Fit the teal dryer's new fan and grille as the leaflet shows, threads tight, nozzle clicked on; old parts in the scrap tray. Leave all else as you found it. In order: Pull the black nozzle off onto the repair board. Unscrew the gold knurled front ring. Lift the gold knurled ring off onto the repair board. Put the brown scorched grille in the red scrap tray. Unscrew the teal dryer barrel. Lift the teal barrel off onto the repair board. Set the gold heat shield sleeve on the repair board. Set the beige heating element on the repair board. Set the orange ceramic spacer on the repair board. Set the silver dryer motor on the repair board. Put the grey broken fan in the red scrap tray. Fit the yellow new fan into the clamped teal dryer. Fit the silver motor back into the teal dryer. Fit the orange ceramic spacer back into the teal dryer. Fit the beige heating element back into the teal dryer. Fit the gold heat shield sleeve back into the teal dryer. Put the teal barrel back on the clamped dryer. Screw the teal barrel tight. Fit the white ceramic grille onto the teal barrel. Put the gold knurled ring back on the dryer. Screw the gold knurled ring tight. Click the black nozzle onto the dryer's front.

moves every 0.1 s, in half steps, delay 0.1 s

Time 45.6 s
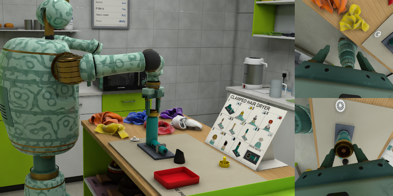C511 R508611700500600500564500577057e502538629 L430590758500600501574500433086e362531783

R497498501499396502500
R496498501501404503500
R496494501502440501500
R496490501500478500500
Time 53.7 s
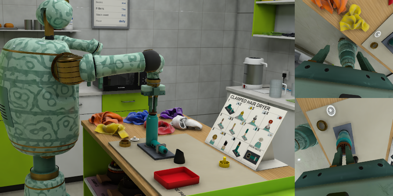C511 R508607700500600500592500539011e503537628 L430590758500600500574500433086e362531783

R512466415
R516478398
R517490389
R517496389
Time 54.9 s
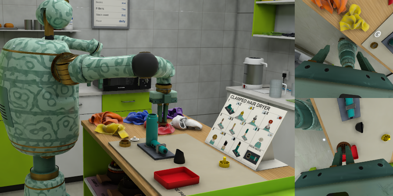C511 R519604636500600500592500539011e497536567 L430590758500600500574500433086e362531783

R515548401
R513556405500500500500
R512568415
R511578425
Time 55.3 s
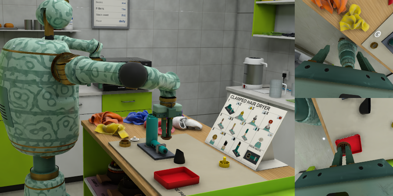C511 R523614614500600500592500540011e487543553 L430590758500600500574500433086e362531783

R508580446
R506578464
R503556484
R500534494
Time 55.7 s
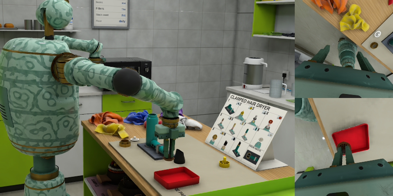C511 R525632602500600500592500540011e484547549 L430590758500600501574500433086e362531783

R499516497
R498506499
R500502500
hold
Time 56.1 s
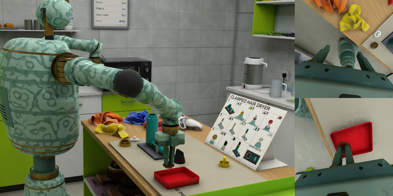C511 R525637601500600500592500539011e485548550 L430590758500600501574500433086e362531783

hold
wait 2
R503506497
R509518492
R506540494
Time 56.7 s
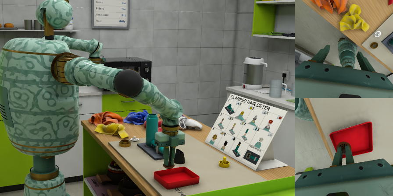C511 R525638601500600500592500539011e485548550 L430590758500600501574500433086e362531783

R501558496
R498554499500500500500
R498538499
R500522500
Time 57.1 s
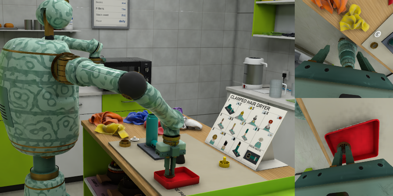C511 R526648600500600500592500539011e489551554 L430590758500600501574500433086e362531783

R500512500
R500504500
hold
hold
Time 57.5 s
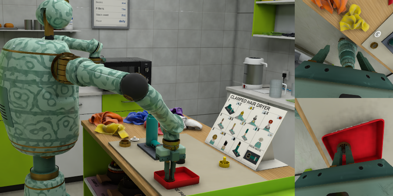C511 R526652600500600500592500539011e490552556 L430590758500600501574500433086e362531783

R498502499
R498506499
R500500500
hold
hold
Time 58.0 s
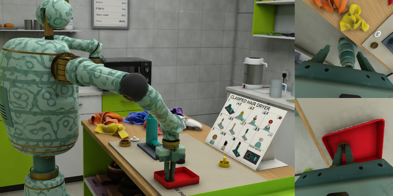C511 R526652600500600500592500539011e490552556 L430590758500600501574500433086e362531783

hold
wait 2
R498500499500500500514
hold
hold
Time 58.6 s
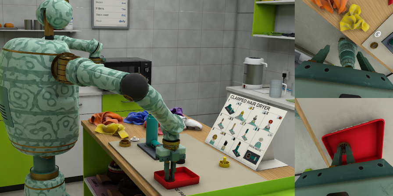C511 R526652600500600500592500539025e490552556 L430590758500600501574500433086e362531783

hold
R500498500
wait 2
R500480500
R499458502500502500508
R497428509500516500500
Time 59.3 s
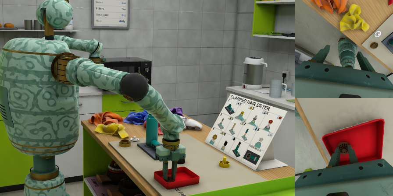C511 R526650600500600500592500539025e489552555 L430590758500600501574500433086e362531783

R495406520500530500509
R495398534500534500500
R491402552499536502509
R487412569499538502500
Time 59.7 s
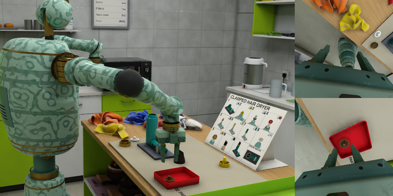C511 R525632604501600500597499523042e485548550 L430590757500600501574500433086e362531783

R487424580500538500509
R484434590500536500500e540474550
R484442598500536500508
R482450602500536500500
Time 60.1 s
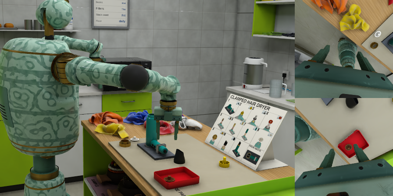C511 R522615621500600500600500495060e491543557 L430590758500600501574500433086e362531783

R482460604499536502509
R483468606500536500500
R482472608500536500507
R482478608500536500500
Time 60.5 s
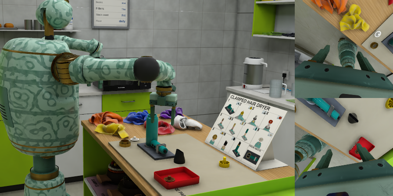C511 R518606644500600500595500468077e500539574 L430590758500600501574500433086e362531783

R482484608501536498500
R482488610501538498500
R481492612501538498500
R482498610503536499500
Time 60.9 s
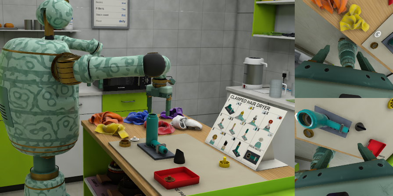C511 R514602668500600499582500443084e506538596 L430590758500600501574500433086e362531783

R482504608503534499500
R484514598501532498500
R486520586501530498500
R491522556503522499500
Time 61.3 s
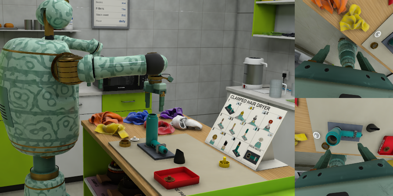C511 R510603691500600499564500424084e505540619 L430590758500600501574500433086e362531783

R497518528503512499500
R501512509501506498500
R501506504
hold
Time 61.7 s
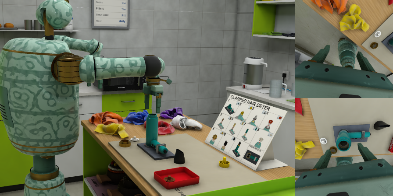C511 R508607700500600500555500417084e503543627 L430590758500600501574500433086e362531783

hold
R501500498
hold
hold
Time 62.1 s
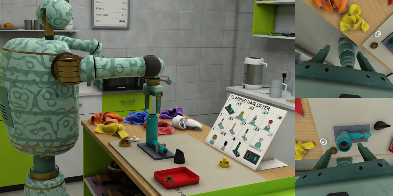C511 R508607700500600500555500417084e503544628 L430590758500600501574500433086e362531783

hold
R498532499
R501562498
R501566498
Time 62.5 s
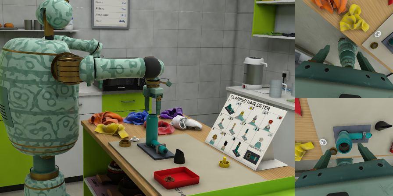C511 R508612700500600500555500417084e503545628 L430590758500600501574500433086e362531783

R501550498502506501500
R498528499502534501500
R498508499500562500500
R500500500501576498500
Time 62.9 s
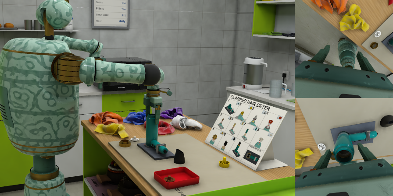C511 R508621700500600500540500408084e503552628 L430590758500600501574500433086e362531783

R500498500501574498500
R501498498500546500500
R499498497500516500500
hold
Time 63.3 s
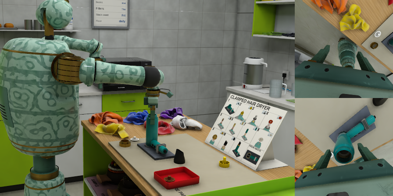C511 R508621700500600500499500400084e503554628 L430590758500600501574500433086e362531783

R500500500500500500461
R500500500
hold
R498498499
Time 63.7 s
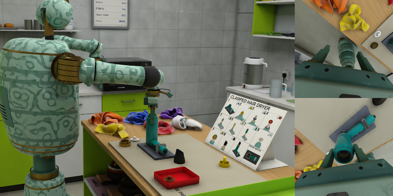C511 R508621700500600500498500400059e503554628 L430590758500600501574500433086e362531783

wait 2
R498498499500456500500
R498498499500414500500
R498498499499396502500
R498498499499394502500
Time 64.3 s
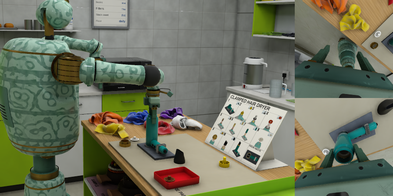C511 R508621700500600501528500404059e503553628 L430590758500600501574500433086e362531783

R498498499499396502500
R499498497499396502500
R499498497499396502500
R499498497499396502500
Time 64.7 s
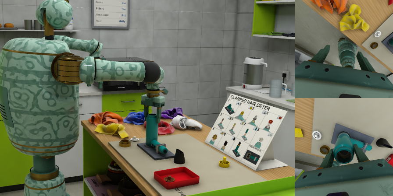C511 R508621700500600501588500453059e503549629 L430590758500600501574500433086e362531783

R499498497497396501500
R499498497497396501500
R501498498497396501500
R501498498497396501500
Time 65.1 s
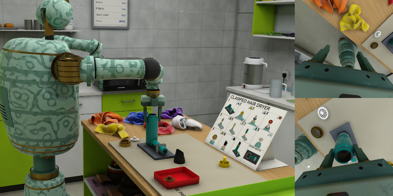C511 R508621700500600501596499529059e503546629 L430590758500600501574500433086e362531783

R501498498497396501500
R501498498497398501500
R501498498497396501500
R501498498496396501500
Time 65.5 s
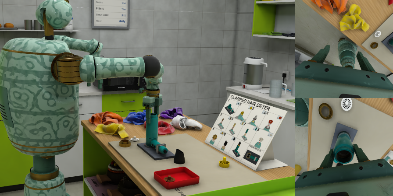C511 R508621700500600501548499588059e503544630 L430590758500600501574500433086e362531783

R501498498496398501500
R501498498496396501500
R501498498496396501500
R501498498496402499500
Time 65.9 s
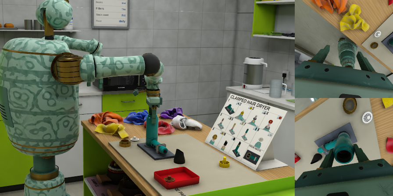C511 R508621700500600501473499596059e502542630 L430590758500600501574500433086e362531783

R503498499496440499500
R503498499496478499500
hold
hold
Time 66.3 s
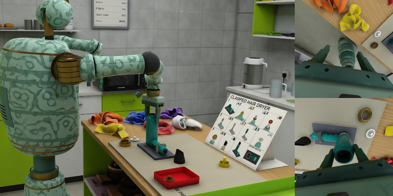C511 R508621700500600501432499573059e502541631 L430590758500600501574500433086e362531783

R501498498496504499513
R501498498496516499500
R500498500496550499500
R500498500499584497500
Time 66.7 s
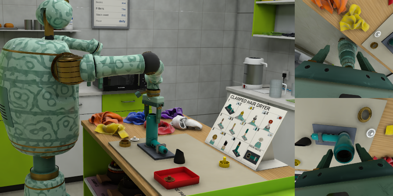C511 R508621700500600500435500576072e502541631 L430590758500600501574500433086e362531783

R498500499501602498500
R499500497500604500500
R501500498500604500500
R500498500501604498500
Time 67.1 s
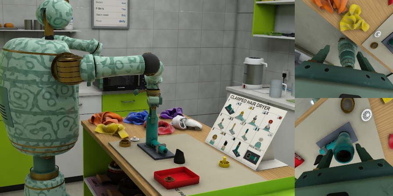C511 R508621700500600500500500600072e502542631 L430590758500600501574500433086e362531783

R498498499501604498500
R498500499500604500500
R498500499500604500500
R500498500501602498500
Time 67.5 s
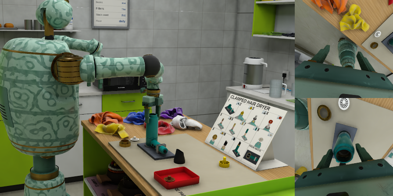C511 R508621700500600500571500571072e502544630 L430590758500600501574500433086e362531783

R500498500501606498500
R498500499500604500500
R498500499500604500500
R500500500501604498500e502518494
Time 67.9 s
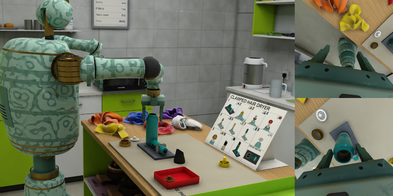C511 R508621700499600500600501500072e503546630 L430590758500600501574500433086e362531783

R500498500501606498500
R499500497500604500500
R500498500500604500500
R500500500499604497500
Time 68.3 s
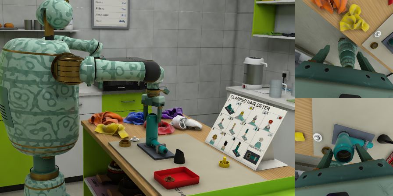C511 R508621700499600501571501429072e503549628 L430590758500600501574500433086e362531783

R500500500499604497500
R498500499501604498500
R498498499501602498500
R498498499500604500500
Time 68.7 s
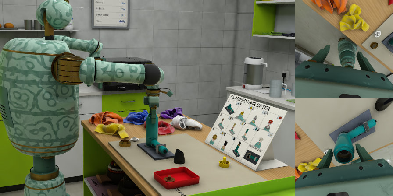C511 R508621700500600500501500400072e503552628 L430590758500600501574500433086e362531783

R500500500500606500500
R500500500501604498500
R500500500501604498500
R499500497501604498500
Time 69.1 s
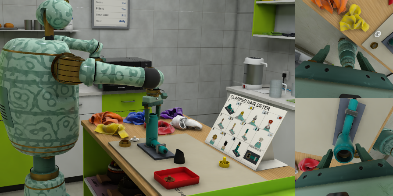C511 R508621700500600500430500429072e503556628 L430590758500600501574500433086e362531783

R499498497500604500500
R498500499500596500473
R500500500500556500500
R500500500500512500500
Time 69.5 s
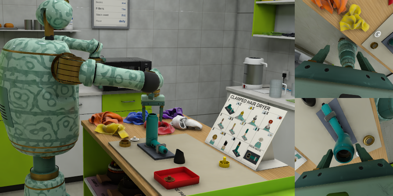C511 R508621700500600500400500497070e502560627 L430590758500600501574500433086e362531783

R500498500500480500500
R500498500500458500500
R500498500500428500500
R500498500500402500500
